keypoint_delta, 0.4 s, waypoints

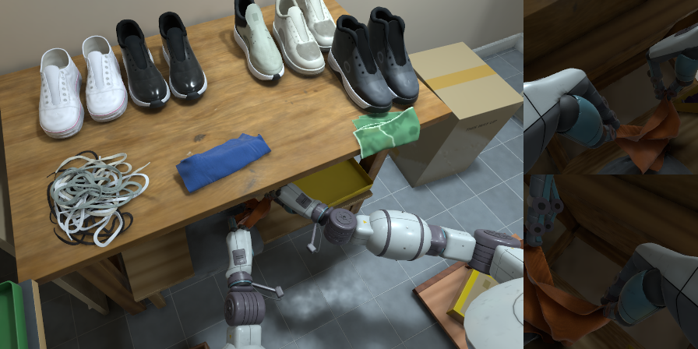R 44 999 596, -55 64 53, -54 -76 36, 0, tips 18 45 154, 31 59 154, 5 62 154. L -56 988 459, -14 67 73, 14 74 -66, 0, tips 17 -51 153, 30 -64 155, 6 -74 153. Base. Camera 1495, 1 83 56, 100 -1 0

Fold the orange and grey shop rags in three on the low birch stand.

R463503470507504501505497507t505520493i499490496m501496498 L444504489499500500499500500t506483494i498515494m500500500 B500500500
